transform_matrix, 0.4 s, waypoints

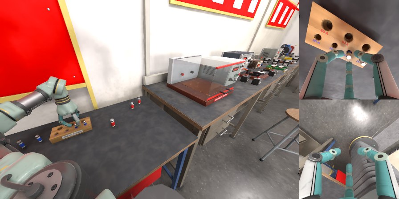R 422 -207 960, 0 -1 -100, -100 3 0, 50, tips 0 -33 146, 29 16 147, -28 17 147. L 166 702 865, 0 0 -100, 75 67 0, 30, tips 0 23 147, 20 -12 147, -20 -11 146. Base. Head 40 30. Camera 102 69 1300, 66 55 -51, 64 -77 0
right matrix: -0.031 -1.000 0.004 0.422 -1.000 0.031 -0.005 -0.207 0.005 -0.004 -1.000 0.960; gripper: 0.050; thumb: 0.000 -0.033 0.146; index: 0.029 0.016 0.147; middle: -0.028 0.017 0.147
left matrix: -0.667 0.745 -0.002 0.166 0.745 0.667 0.001 0.702 0.002 -0.001 -1.000 0.865; gripper: 0.030; thumb: 0.000 0.023 0.147; index: 0.020 -0.012 0.147; middle: -0.020 -0.011 0.146
base: 0.000 0.000 0.000
head: 0.697 0.524

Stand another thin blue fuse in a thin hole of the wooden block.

right index: 0.028 0.016 0.146; middle: -0.029 0.017 0.146
left matrix: -0.673 0.740 -0.001 0.030 0.740 0.673 -0.002 0.761 -0.001 -0.002 -1.000 0.890
